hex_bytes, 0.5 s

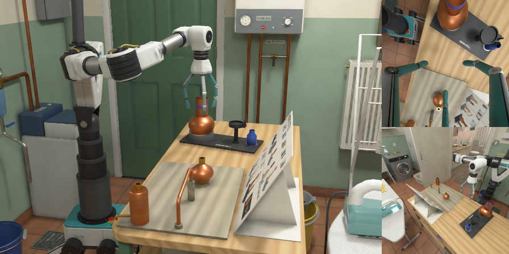R 39 484 1638, 1 100 1, 92 0 -39, 105, tips 0 -59 199, 51 30 200, -51 30 200. Base. Camera 1522, 0 33 95, 100 1 0

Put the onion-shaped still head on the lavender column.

2D5A2C93C8047FC909659800800800800800800800800800800800800
